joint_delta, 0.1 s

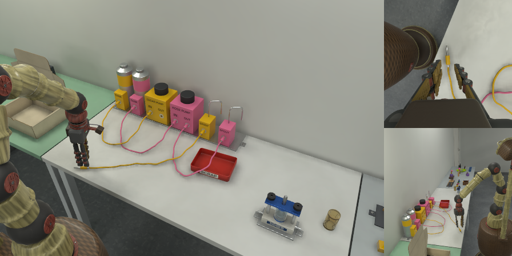R joints -21 -10 26 119 7 45 -101, 380 161 62, -4 8 -100, 89 45 0, 33. Torso joints 48. Base. Camera -202 -669 954, 68 38 -63, 48 -88 0

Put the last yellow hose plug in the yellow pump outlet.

R503514519503504462491500
